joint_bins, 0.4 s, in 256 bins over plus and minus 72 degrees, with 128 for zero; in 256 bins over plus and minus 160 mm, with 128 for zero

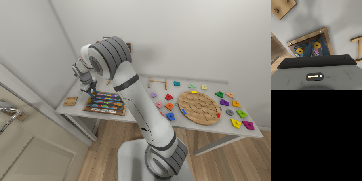R joints -39 36 90 0 52 162, 516 374 869, 1 1 -100, 85 -53 0, 31. Torso joints 415. Base. Camera 1 138 1444, 65 -10 -75, -15 -99 0

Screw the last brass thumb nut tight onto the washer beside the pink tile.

128 123 124 128 137 124 71 128 128 128 128
